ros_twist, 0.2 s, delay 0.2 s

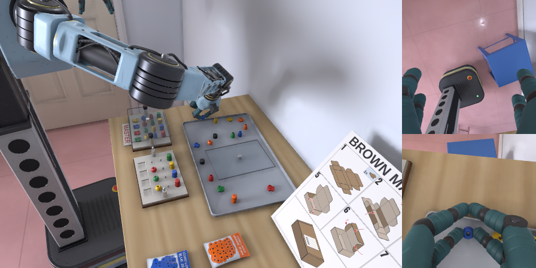R 478 -178 54, 2 50 -86, 100 -3 0, 0, tips 19 -6 130, 19 6 130, -19 12 132, -19 -14 131. L 277 478 247, 0 0 -100, 92 -38 0, 112, tips 19 66 131, 19 -66 131, -19 -66 131, -19 66 131. Base. Camera 99 -921 660, 34 68 -65, 90 -45 1

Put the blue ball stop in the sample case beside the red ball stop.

right_twist: {linear: {x: -0.212, y: -0.103, z: 0.018}, angular: {x: -0.01, y: -0.02, z: 0.49}}
right_gripper: {position: 0.000}
right_thumb: {thumb_x: 0.000, thumb_y: 0.000, thumb_z: 0.000}
right_index: {index_x: 0.000, index_y: 0.000, index_z: 0.000}
right_middle: {middle_x: 0.000, middle_y: 0.000, middle_z: 0.000}
right_ring: {ring_x: 0.000, ring_y: 0.000, ring_z: 0.000}
left_twist: {linear: {x: 0.000, y: 0.000, z: 0.000}, angular: {x: 0.00, y: 0.00, z: 0.00}}
left_gripper: {position: 0.112}
left_thumb: {thumb_x: 0.000, thumb_y: 0.000, thumb_z: 0.000}
left_index: {index_x: 0.000, index_y: 0.000, index_z: 0.000}
left_middle: {middle_x: 0.000, middle_y: 0.000, middle_z: 0.000}
left_ring: {ring_x: 0.000, ring_y: 0.000, ring_z: 0.000}
cmd_vel: {linear: {x: 0.000, y: 0.000}, angular: {z: 0.00}}
